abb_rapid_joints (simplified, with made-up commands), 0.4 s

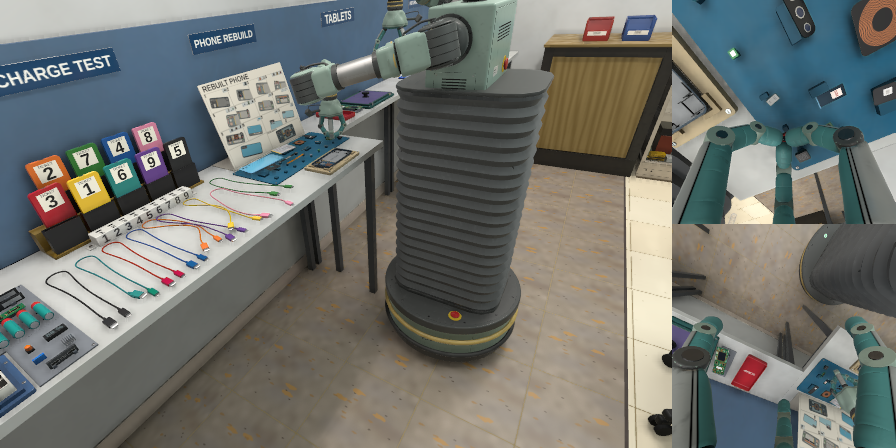R joints 103 53 -76 123 -119 133 114, 380 -247 1081, 0 0 -100, 0 100 0, 142, tips 0 -82 147, 71 41 147, -71 41 147. L joints 75 23 -88 95 -138 106 39, 492 71 828, 0 0 -100, 100 0 0, 5, tips 0 11 133, 10 -5 133, -9 -5 133. Torso joints 349. Base. Camera -298 1200 1310, 49 -68 -54, -84 -54 -8
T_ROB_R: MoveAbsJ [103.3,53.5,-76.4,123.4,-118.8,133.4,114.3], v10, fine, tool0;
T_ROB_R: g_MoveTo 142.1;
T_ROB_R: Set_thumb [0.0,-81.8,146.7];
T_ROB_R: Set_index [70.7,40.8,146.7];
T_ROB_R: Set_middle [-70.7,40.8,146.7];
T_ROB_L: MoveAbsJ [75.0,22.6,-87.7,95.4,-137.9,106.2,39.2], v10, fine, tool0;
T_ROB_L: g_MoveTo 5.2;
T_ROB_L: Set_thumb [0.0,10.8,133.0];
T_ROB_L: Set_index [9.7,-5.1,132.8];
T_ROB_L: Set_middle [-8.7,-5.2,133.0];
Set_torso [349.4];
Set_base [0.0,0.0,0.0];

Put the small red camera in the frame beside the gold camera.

T_ROB_L: MoveAbsJ [75.5,23.3,-87.6,96.2,-137.7,106.6,39.1], v10, fine, tool0;
T_ROB_L: g_MoveTo 0.0;
T_ROB_L: Set_thumb [0.0,8.0,130.9];
T_ROB_L: Set_index [5.7,-3.9,130.2];
T_ROB_L: Set_middle [-4.8,-3.7,130.4];
Set_base [0.0,-0.1,0.0];
